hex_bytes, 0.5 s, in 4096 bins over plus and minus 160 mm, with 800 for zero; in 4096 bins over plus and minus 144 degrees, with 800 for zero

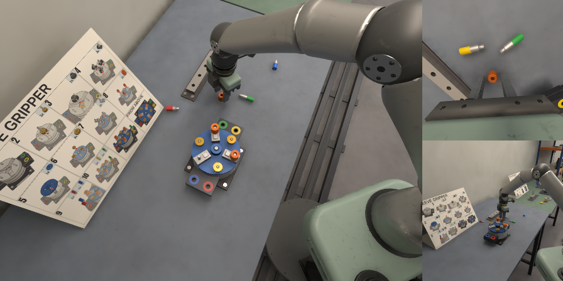R 39 652 447, 0 100 0, 55 0 -83, 37. Base. Camera 686, 1 92 39, 100 -1 0

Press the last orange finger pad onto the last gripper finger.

8047FD8B18008007FCAA7800800800
